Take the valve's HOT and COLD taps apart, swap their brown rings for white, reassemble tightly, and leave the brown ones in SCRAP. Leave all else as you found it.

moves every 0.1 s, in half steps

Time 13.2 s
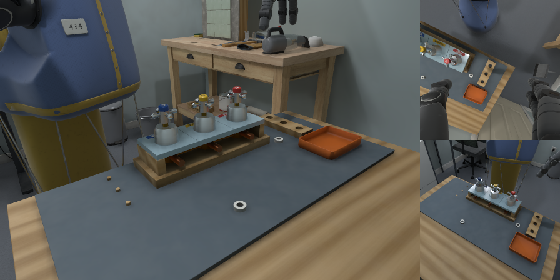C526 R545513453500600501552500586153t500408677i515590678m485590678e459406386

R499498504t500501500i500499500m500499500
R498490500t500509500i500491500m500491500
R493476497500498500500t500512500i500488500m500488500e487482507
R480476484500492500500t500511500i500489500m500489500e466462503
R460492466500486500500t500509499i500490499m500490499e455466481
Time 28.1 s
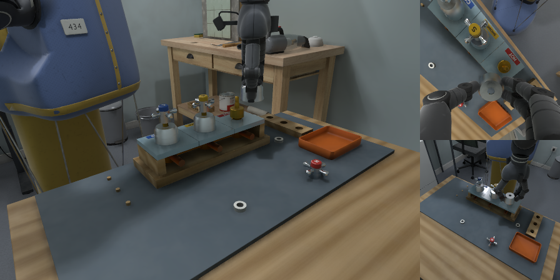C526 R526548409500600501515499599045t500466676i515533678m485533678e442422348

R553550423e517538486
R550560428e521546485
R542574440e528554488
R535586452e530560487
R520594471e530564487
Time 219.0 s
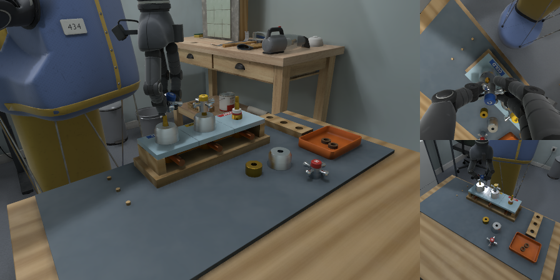C526 R476548393500600501515499599015t500481675i515516676m485519678e402428321

Rt500506498m500491497
Rt500507498
hold
R498496502
hold
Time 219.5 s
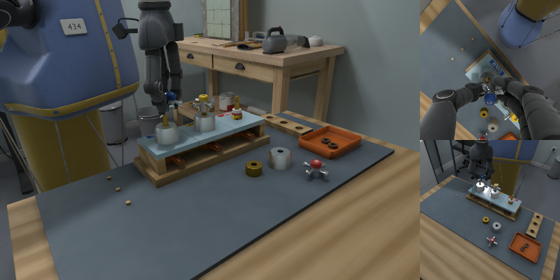C526 R476548393500600501515499599014t500481675i515515676m485519678e402428322

Re492502502
Re488506503
Re486512503
R500494502m500490497e484516501
Re484520501
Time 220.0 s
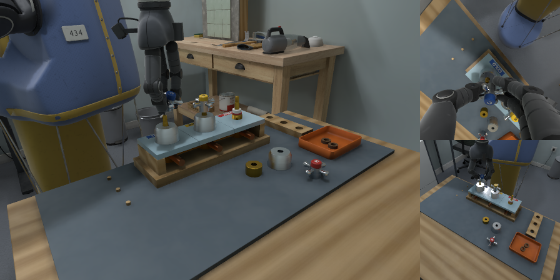C526 R476548393500600501515499599014t500481675i515515676m485519678e400429323

Re482522504
Re480524504
Re481526506
Re481526506
Re481526506
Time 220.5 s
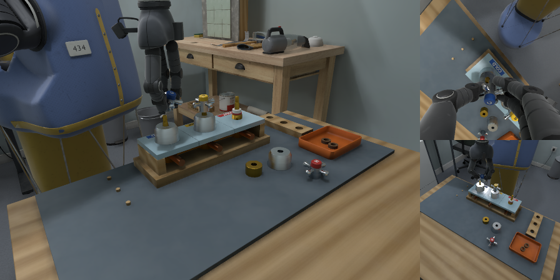C526 R476547393500600501515499599014t500481675i515515676m485519678e396434325

Re481526506
Re483528506
Re483528506
Re483526508
Re485524507
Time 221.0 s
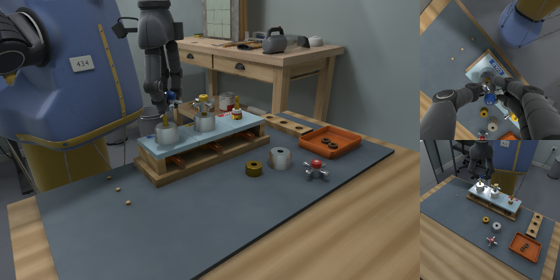C526 R476547393500600501515499599014t500481675i515515676m485519678e391440327

Re489522504
R501500504e490518502
Rt500507498i500501500m500489496e492516502
hold
R498498502
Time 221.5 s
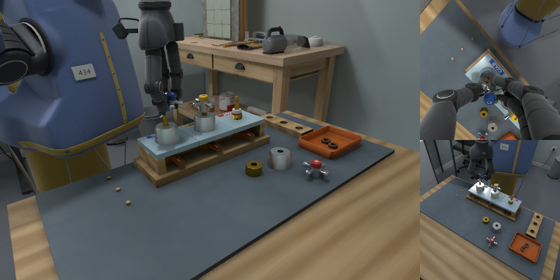C526 R476548393500600501515499599014t500481676i515515676m485519678e390443329

hold
Ri500497499
hold
hold
R498498502498496492500e475498499
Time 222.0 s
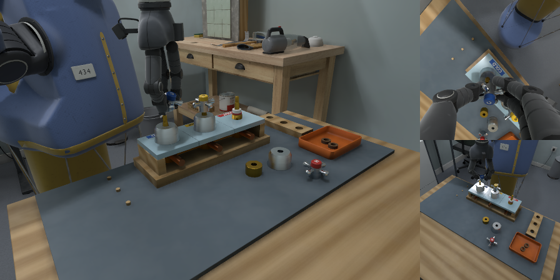C526 R476548393500600501515499599013t500481676i515514676m485519678e390443329

R496498501499490486500i500500501
R492496500499484478500
R491498498500480471500
R491502496498478470500e420540462
R491502496498478470500e421544464
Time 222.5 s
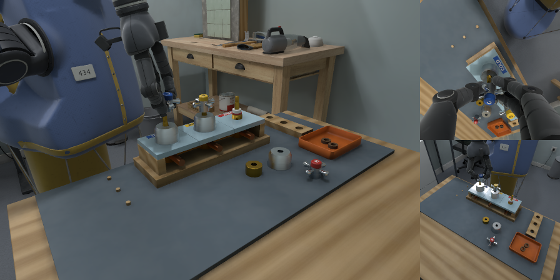C526 R475548392522598501498499600013t500481676i515514677m485519678e375448323

R493502497498480472500e422552461
R493502497500482473500
R494504499500486480500
R496502499499490486500
R498500502500494492500
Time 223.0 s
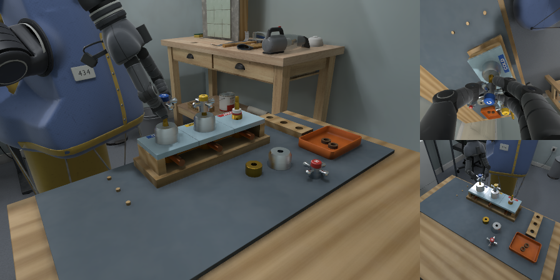C526 R474549391539592505485501599013t500481676i515514677m485519678e361458316

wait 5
Rt500508497m500488496
R498498502
hold
hold
R500498502
R500498502496500501500
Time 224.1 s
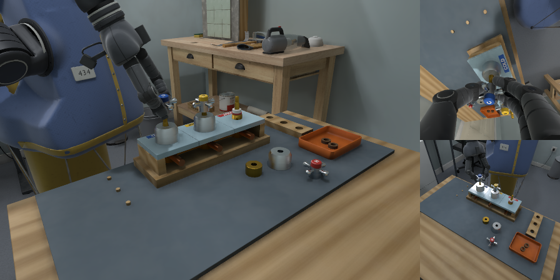C526 R474550391540591506485500599013t500481676i515514677m485518678e359460315

R498500502494500501500
R499502504492500502500
R499502504492500502500
R499500504
hold
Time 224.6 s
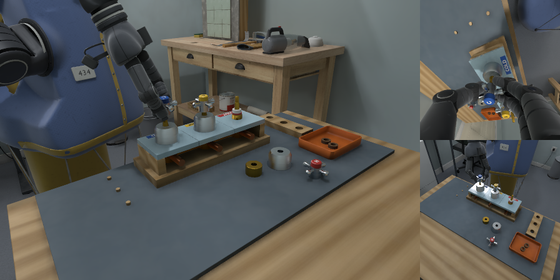C526 R474550391539592501485506599013t500481676i515514677m485518678e363457317

hold
R497500503
R497500503
hold
hold
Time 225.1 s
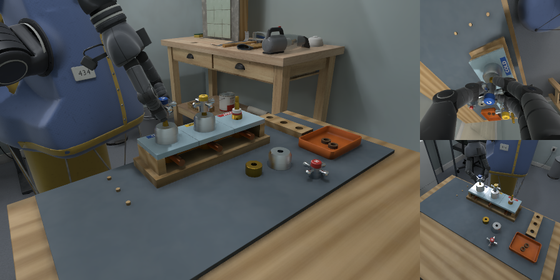C526 R474551391539592501485506599013t500481676i515514677m485518678e363457317

R500500502
R501502504
R499504504e496502499
R499502504
hold
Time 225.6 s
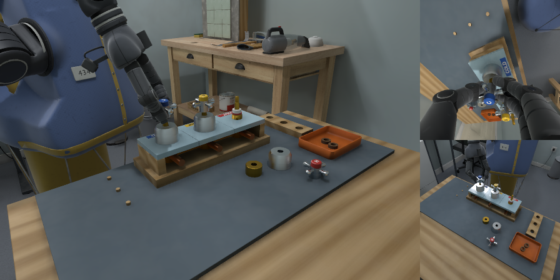C526 R474552391539592501485506599013t500481676i515514677m485518678e363456317

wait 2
R498498502
hold
R500502502
R500504502
R499506504i500498499
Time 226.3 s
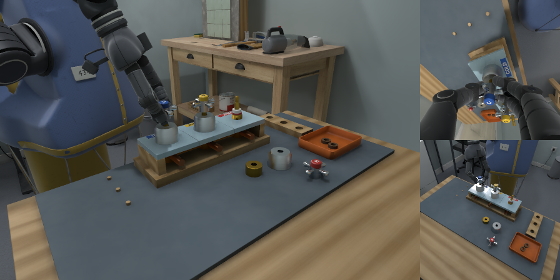C526 R474553391539592501485506599013t500481676i515514677m485518678e363457317

R499504504
hold
R500498502i500501500
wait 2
Rt500506498m500491497
Rt500502499i500500501m500497499
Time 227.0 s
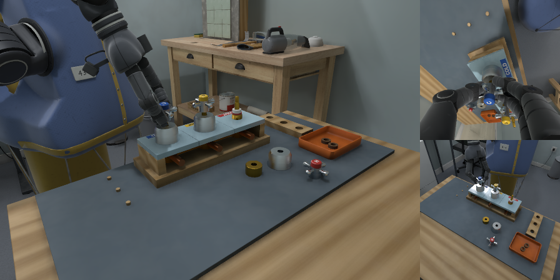C526 R474554391539592501485506599013t500481676i515513676m485518678e364457317

Rt500499500i500501500m500501500
Rt500498500i500502500m500502500
Rt500497500i500504500m500503500
Rt500496500i500505500m500504500
Rt500487501i500518502m500512500
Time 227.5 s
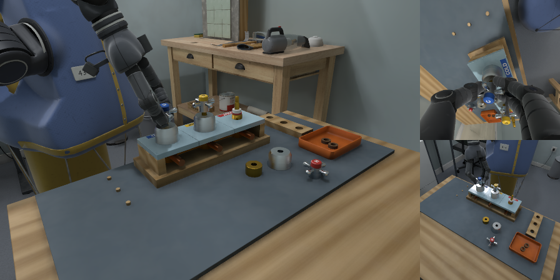C526 R474554391539592501485506599019t500478676i515516676m485522678e364457317

Rt500480501i500531501m500519500
Rt500479501i500533501m500520500
Rt500486500i500518500
Ri500505501
Ri500498501
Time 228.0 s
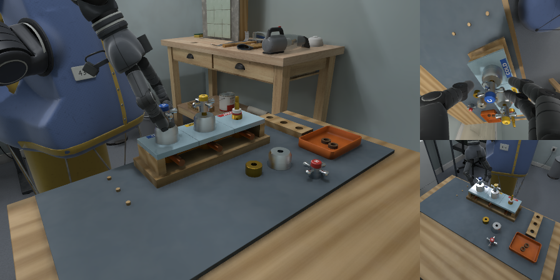C526 R474554391539592501485506599068t500455677i515547678m485543678e364457317

hold
Ri500498500
hold
hold
R500476502500500508500
R500454502499500516500
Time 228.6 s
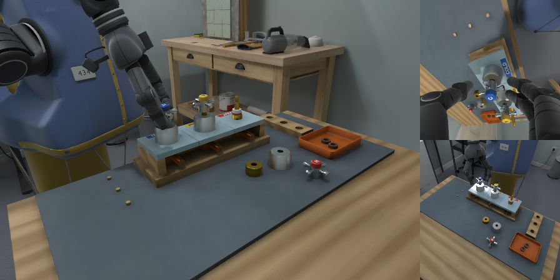C526 R474551391536593501485505599068t500454677i515545678m485544678e364456317

R503440503499500525500
R507440505498496529500t500504500i500496500m500496500e537444537
R522452499497472531500t500512500i500488500m500488500e553450536
R538468496496444529500t500512500i500488500e566452541
R550484493493426526500t500502500i500498500m500498500e571436556
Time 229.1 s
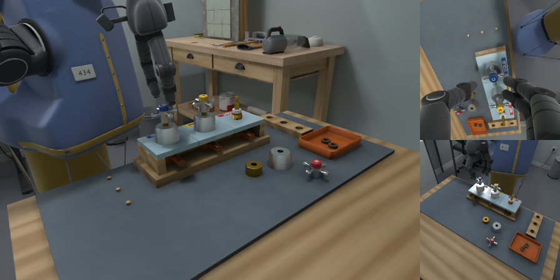C526 R479540390511599504458501591048t500464677i515535678m485535678e376443327

R554494495490418521500t500506499i500495499m500495499e577434565
R553498497491414514500t500502500i500498500m500499500e579466544
R550504495493414508500t500507499i500494499m500495499
R551508491495412503500t500501500i500499500m500500501
R554512493496410501500t500502500i500499500m500499500e550488524
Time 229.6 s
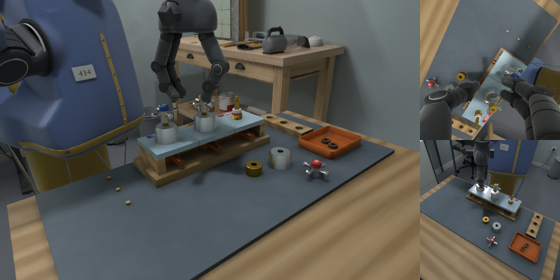C526 R493541388499600501406499535042t500468676i515532678m485533678e394434339

R554514495498408498500t500499500e546490523
R554518496500406498500e543494519
R554522495500404498500m500499500e545498519
R558528492500404498500e547502521
R558534492500402498500e549504520
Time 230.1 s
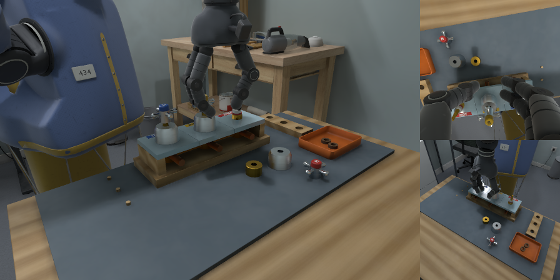C526 R508548386499600500412499452042t500467676i515532678m485532678e407431346

R558544492500400498500e554506521
R558552494500400498500
R554568495500408498500e563538497
R548584494500418498500e565572470
R534588495500440498500e554572466
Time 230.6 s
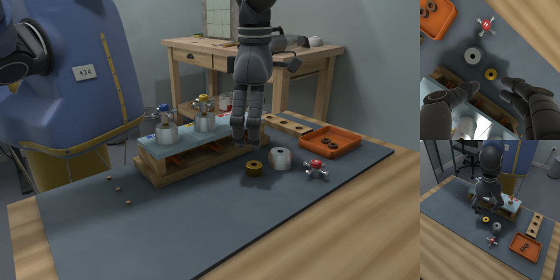C526 R522566384499600500475500403042t500467676i515532678m485532678e423438348

R518578498500466498500
R507548503500486498500
R499520504
hold
hold
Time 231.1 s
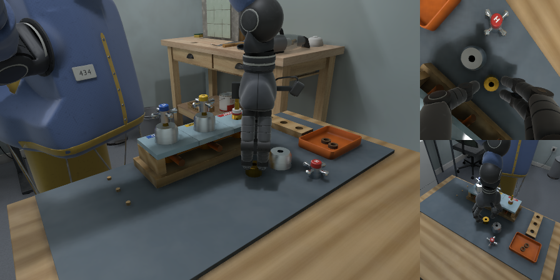C526 R523575384500600500485500401042t500467676i515532678m485532678e429445345

R500500502
R498508502
R495518503
R495528503e509536478
R497530503e511550467
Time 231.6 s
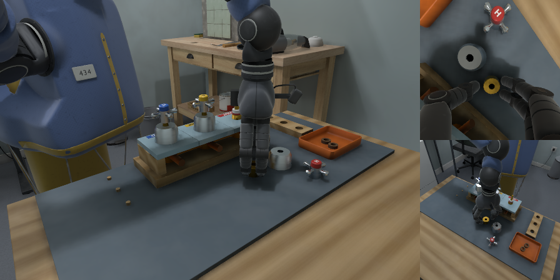C526 R523580384500600500485500401042t500467676i515532678m485532678e430448343

R498520500e507540474
R498504502500498500500
Rt500503500i500497500m500497500
Rt500504500i500496500m500496500
hold
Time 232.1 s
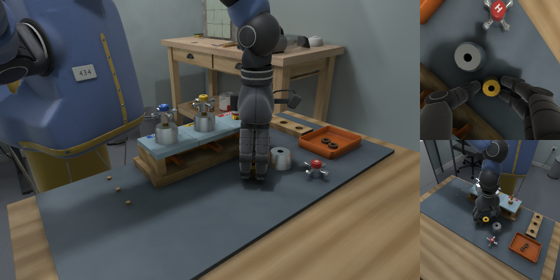C526 R523581383500600500485500401038t500470676i515531678m485529678e430452341

R500500502t500504500i500495500m500496500
Rt500504500i500495500m500496500
Rm500496500
Rt500504500i500495500m500496500
Rt500499501m500496501
Rt500498500i500494500m500499500
